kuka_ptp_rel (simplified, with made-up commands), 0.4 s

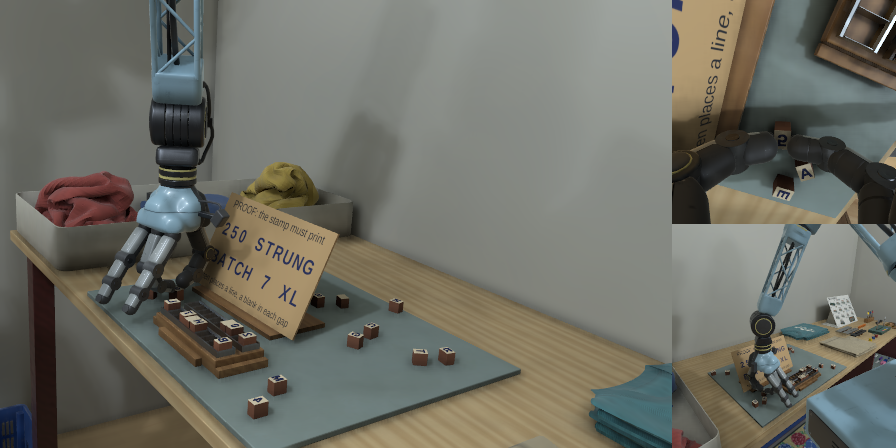R joints 8 42 32 130 -59 23 -139, 515 199 30, 0 0 -100, -84 -54 0, 7, tips 0 -18 158, 30 119 162, 0 13 160, -30 120 161. Torso joints 516. Base. Camera 288 -922 443, 40 88 -25, 92 -39 8

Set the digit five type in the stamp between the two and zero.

PTP_REL {A1 0.41, A2 -0.24, A3 0.50, A4 0.00, A5 0.46, A6 0.35, A7 -0.45}
GRIP(0.0)
SET_index({index_x 0.0, index_y -2.6, index_z 2.1})
SET_ring({ring_x 0.0, ring_y -1.4, ring_z 1.2})
